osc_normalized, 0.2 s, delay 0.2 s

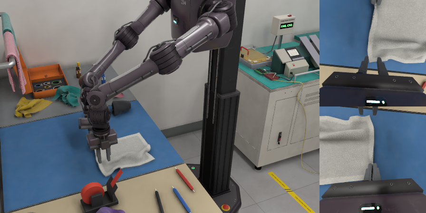R 586 55 813, 15 47 -87, 99 0 17, 2. L 581 211 845, 1 0 -100, -100 0 -1, 25. Base. Camera 838 1335 1744, -35 -79 -50, -91 41 -1

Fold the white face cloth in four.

[-0.001, 0.002, 0.002, 0.000, 0.000, 0.000, 1.00, -0.149, 0.013, -0.034, 0.000, 0.000, 0.000, 0.54, 0.000, 0.000, 0.000]
